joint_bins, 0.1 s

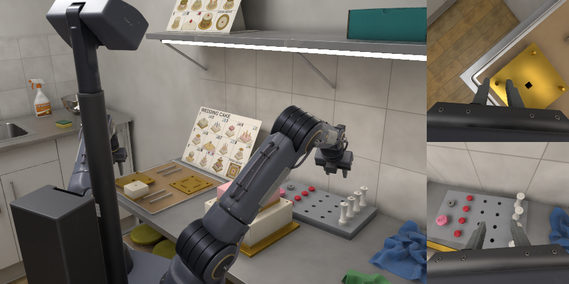R joints 17 32 7 75 -22 30 -4, 673 -360 205, 64 0 -77, 0 -100 0, 46. L joints 21 55 -32 46 15 57 -16, 596 578 64, 23 12 -97, 44 -90 0, 30. Torso joints 531. Base. Camera -573 -590 749, 82 47 -33, 48 -87 -3

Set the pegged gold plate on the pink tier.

128 128 128 128 128 128 128 107 129 130 128 128 130 126 127 70 128 128 128 128
